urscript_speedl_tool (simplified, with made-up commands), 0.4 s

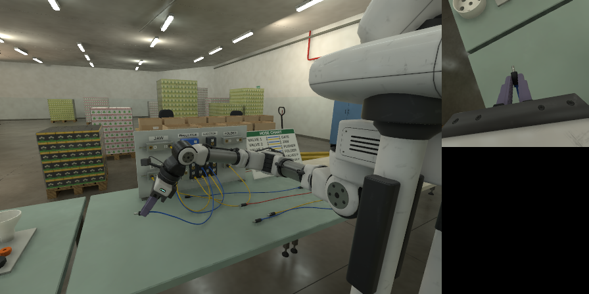R -238 340 604, -56 82 -13, -21 1 98, 13. Base. Camera 475, 0 21 98, 100 -1 0

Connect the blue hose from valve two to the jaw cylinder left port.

speedl(in_tool([0.078, 0.088, -0.116, -0.39, 0.01, 0.57]), a=5)
rq_move(254)
set_base([0.000, 0.000, 0.000])
